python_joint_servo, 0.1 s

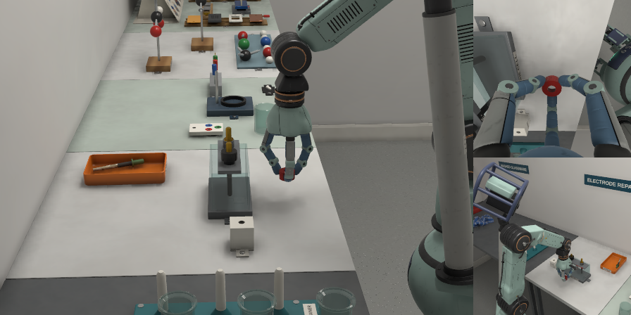R joints -35 -6 125 -8 51 -148, 269 187 69, 1 1 -100, -99 -13 -1, 26, tips 0 -21 146, 18 10 146, -20 11 146. Torso joints 150. Base. Camera -434 1325 706, 54 -73 -41, -81 -59 -1
arm.servo_j([-0.615, -0.098, 2.181, -0.144, 0.891, -2.575])
arm.gripper.move(0.026)
arm.move_thumb(0.000, -0.021, 0.146)
arm.move_index(0.018, 0.010, 0.146)
arm.move_middle(-0.020, 0.011, 0.146)
torso.move(0.150)
base.move(0.000, 0.000, 0.000)

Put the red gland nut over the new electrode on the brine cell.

arm.servo_j([-0.633, -0.164, 2.084, -0.132, 1.057, -2.583])
arm.gripper.move(0.012)
arm.move_thumb(0.000, -0.014, 0.143)
arm.move_index(0.009, 0.006, 0.143)
arm.move_middle(-0.012, 0.007, 0.142)
